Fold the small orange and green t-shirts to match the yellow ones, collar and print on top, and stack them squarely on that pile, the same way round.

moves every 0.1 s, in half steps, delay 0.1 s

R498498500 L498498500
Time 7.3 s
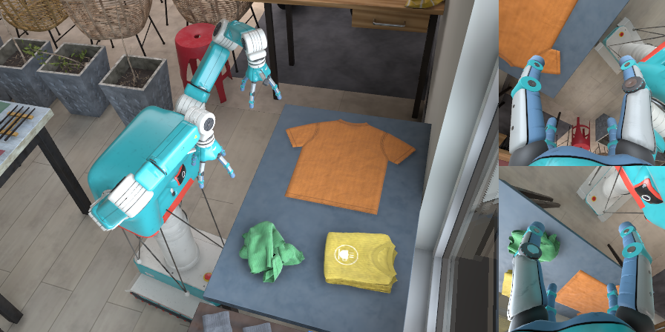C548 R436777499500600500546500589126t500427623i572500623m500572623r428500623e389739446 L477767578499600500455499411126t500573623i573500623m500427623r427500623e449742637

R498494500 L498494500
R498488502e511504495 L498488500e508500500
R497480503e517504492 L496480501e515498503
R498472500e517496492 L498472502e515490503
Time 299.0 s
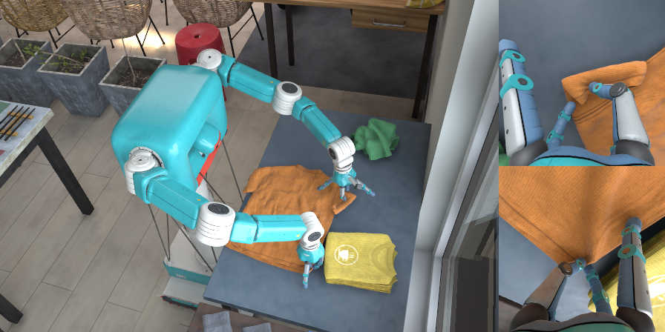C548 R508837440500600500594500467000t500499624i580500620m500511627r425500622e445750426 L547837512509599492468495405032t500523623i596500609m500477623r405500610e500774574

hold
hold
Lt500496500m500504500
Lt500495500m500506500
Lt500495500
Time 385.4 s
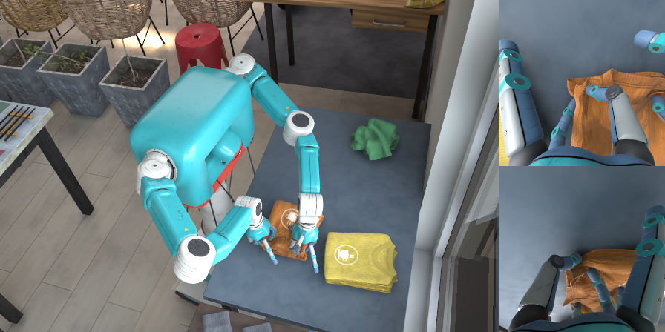C548 R470838466514599506592485537017t500490624i596500608m500521622r404500608e432757404 L504838456485598487408482464014t500517623i596500609m500489623r404500608e507774534

Rt500505500 L498506501m500505500
R500504500t500506500m500503502 Lm500505500
R500506500t500506499 Lm500506502
Rt500505497m500498500 Lm500507501
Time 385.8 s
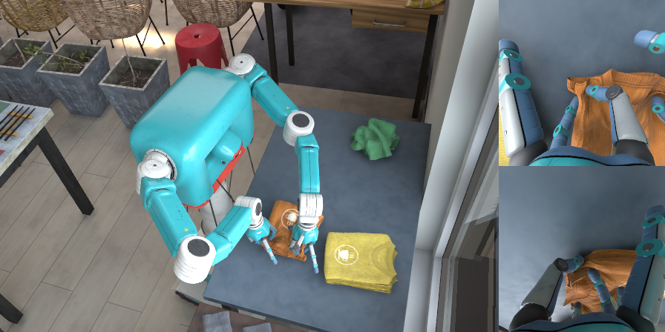C548 R470838466514599506592485537013t500495624i596500608m500522622r404500608e432757404 L504838456485598487408482464010t500517623i596500609m500494624r404500608e507774534

Rt500517488i498500502m500480491r503500503 Lt500497499m500510499
Rt500526478i496500503m500466478r505500504 Lt500484492i497500503m500522482r502500502
Rt500527474i495500504m500462471r505500504 Lt500473482i495500504m500534463r504500503
Rt500523478i495500504m500464473r505500504 Lt500468477i495500504m500537453r505500504
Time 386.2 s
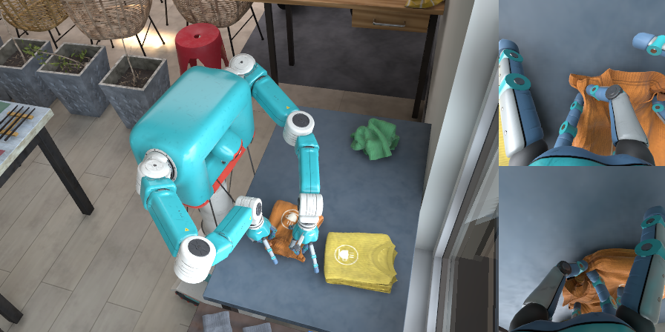C548 R471839466514599506592485537001t500504620i595500610m500518620r406500610e432758405 L505838456485598487408482464002t500517623i596500609m500502624r404500608e507774534

Ri495500504r505500504 Lt500471478i495500504m500537455r505500504
Ri495500504r505500504 Li495500504r505500504
Ri494500504r506500504 Li495500504r505500504
R496502499i494500504r506500504 Li494500504r505500504
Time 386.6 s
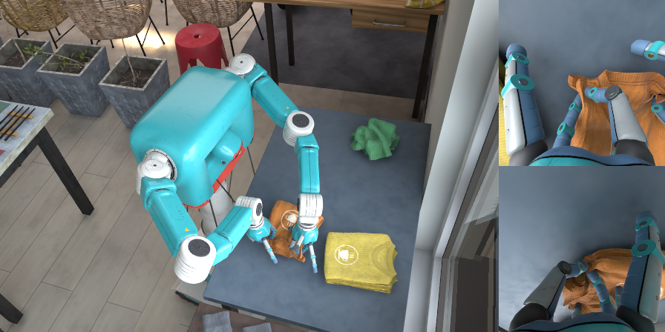C548 R471839466514599506592485537001t500504619i589500614m500518620r412500615e432758405 L504839456485598487408481464000t500514622i590500614m500501623r407500610e507774534

Ri494500503r506500504 Li495500503r505500504
Ri494500503r506500503 Lr505500504
R496500499i494500503r504500502 L501502502i496500502
R496494501499500504500 L499496504501500497500i496500502r505500504
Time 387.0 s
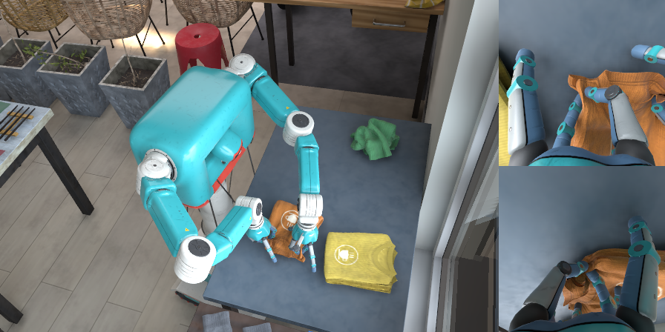C548 R471838466514599506592485537001t500504620i582500618m500518620r418500619e432758405 L504839456485598487409481464000t500514622i584500618m500501623r408500611e507774534

R499486503i497500502r503500501 L500488506501500496500i495500502r505500504
R499478504499500504500i497500502 L500480506i496500502m500538456r505500504
R500472506498502505500i497500502r503500501 L499474509501500496500i496500502r506500504
R500472506498502505500r502500501 L499472509501500496500r506500504
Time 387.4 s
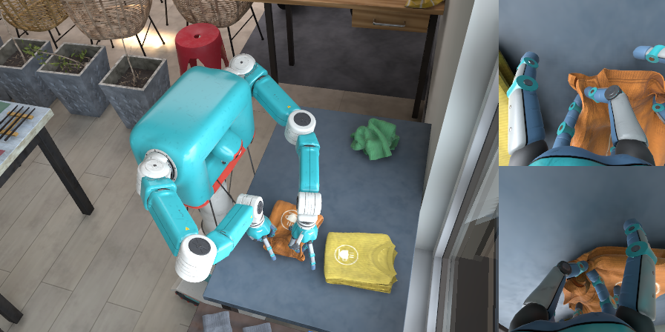C548 R471836467511599506592487537001t500504620i578500621m500518620r423500621e433756405 L504836457487598488408483464000t500514621i578500620m500501623r411500615e509773535

R503472508498500505500 L499472509501500496500r506500504
R502472506 L499472509i498500501r506500503
R502472506499500503500 L499472509501500497500
R500472506499500504500 L499472509501500497500i499500500
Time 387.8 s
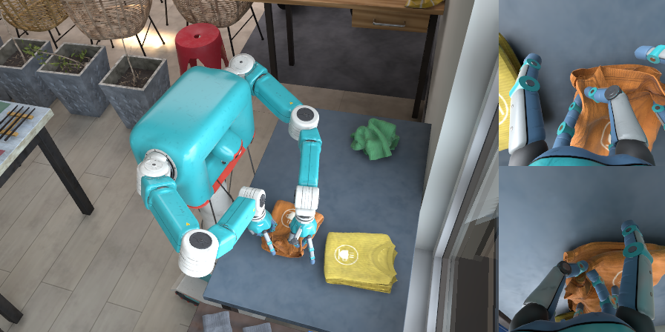C548 R471830468508600504593491537001t500503620i575500622m500518620r424500622e435752406 L504831459489599488408486464000t500514621i576500622m500501623r418500619e512770536

R500476506 L498476507501500497500r504500502
R501482504499500503500 L499482504501500497500r504500502
R499490503 L499488503
hold
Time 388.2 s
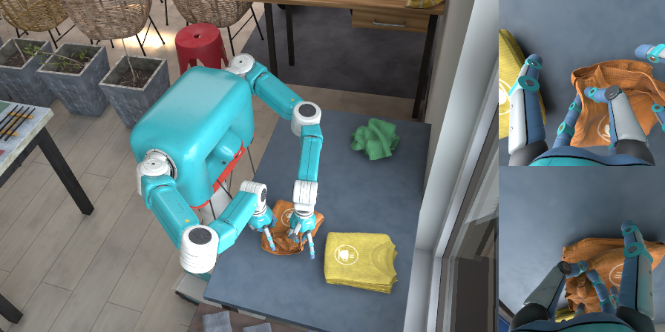C548 R472826469506600504593493537001t500503620i575500622m500518620r425500622e436749407 L505826460491599489408488464000t500514621i575500622m500500623r423500621e514767537

R498496501
hold
hold
R497504499499500498500 L499504498
R497510497 L499512496499500503500
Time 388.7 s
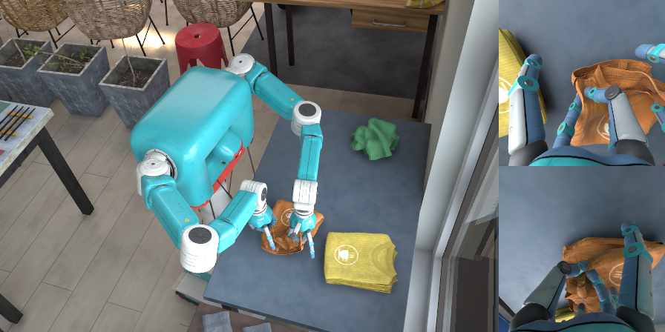C548 R471825469505600503593494537001t500503620i575500622m500518620r425500622e436749407 L505826460492599490408488464000t500514621i575500622m500500623r425500622e514767537

R494516496501500496500 L500518494
R494520496502500493500 L499520492498500505500
R492520494504500492500 L499522492498500505500
R492518494502500495500 L499522492498500505500
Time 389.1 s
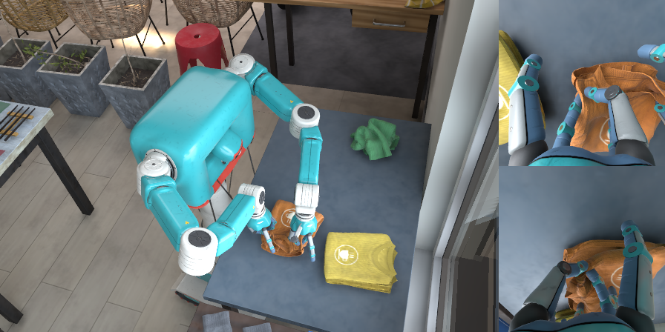C548 R471829468508600504592491537001t500503620i575500622m500518620r425500622e435751406 L505830459489599489408486464000t500514621i575500622m500501623r425500622e512769536

R494516496502500495500 L500518494
R495514498 L498514494499500503500
R495506498
R497500499499500498500
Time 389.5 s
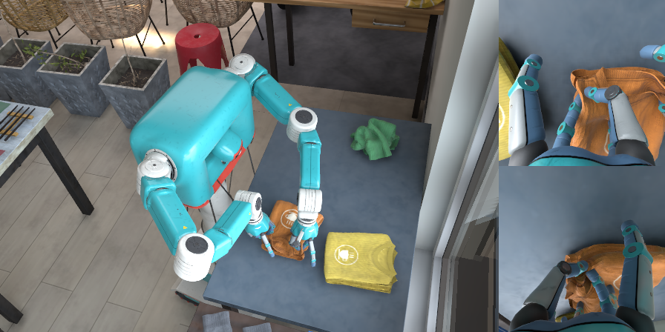C548 R470833467512599506592487537001t500504620i575500622m500518620r425500622e432754404 L505834457486598488408483464000t500514621i575500622m500501623r425500622e510772535

hold
hold
hold
hold
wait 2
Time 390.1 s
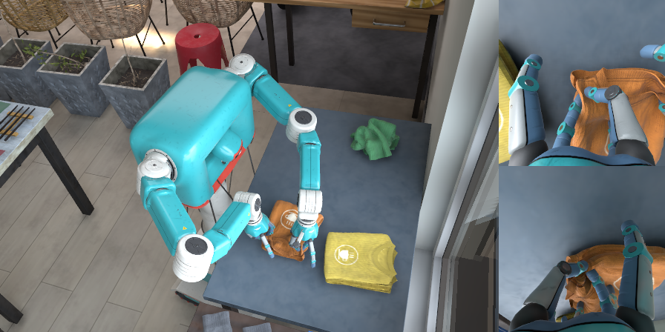C548 R470833467513599506592486537001t500504620i575500622m500518620r425500622e432755404 L505835457486598487408483464000t500514621i575500622m500501623r425500622e510772535

hold
Rt500520481i502500499m500467476r499500499
Rt500503493i509500495m500480489r491500495
Rt500481502i515500491m500501501r488500493
Rt500472503m500512503r484500490
Rt500470503i511500492m500517504r486500490
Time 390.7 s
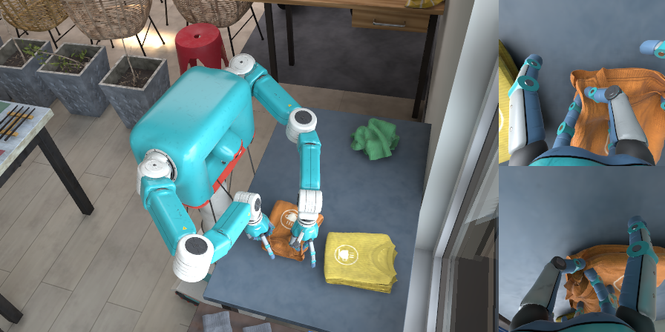C548 R470833467513599506592486537008t500493620i585500617m500514619r416500617e432755404 L505835457486598487408483464000t500514621i575500622m500501623r425500622e510772535

Rt500482502i509500493m500513503
Rt500493501m500505501r495500496
hold
Rt500501500
hold
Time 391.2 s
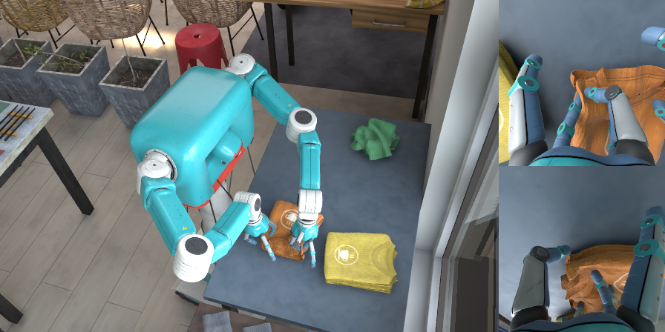C548 R470833467513599506592486537044t500471623i596500609m500529623r404500609e432755404 L505835457486598487408483464000t500514621i575500622m500501623r425500622e510772535

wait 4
R499496503500502500500
R498492505500506500500
R498486507500512500500
R496482508500516500500
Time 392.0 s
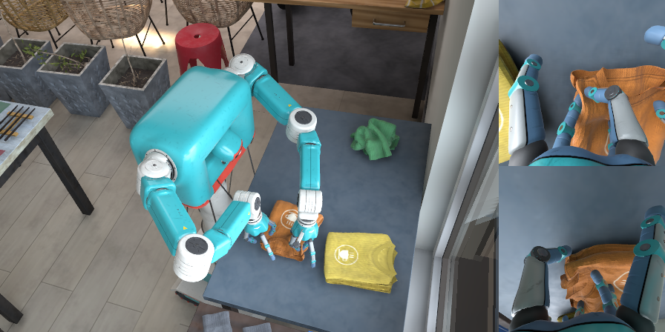C548 R470833467513599505593486534044t500471623i596500609m500529623r404500609e432755404 L505835457486598487408483464000t500514621i575500622m500501623r425500622e510772535

R496480508500518500500e508488506
R496480508500518500500
R496482508500518500500
R496484508500514500500
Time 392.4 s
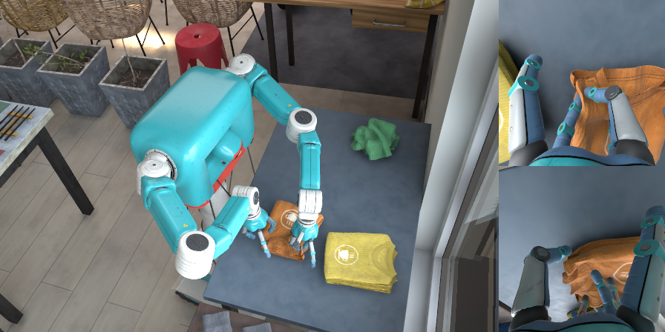C548 R469829469513599504597486521044t500471623i596500609m500529623r404500609e433752405 L505835457486598487408483464000t500514621i575500622m500501623r425500622e510772535

R498488505500510500500
R497492503
hold
hold
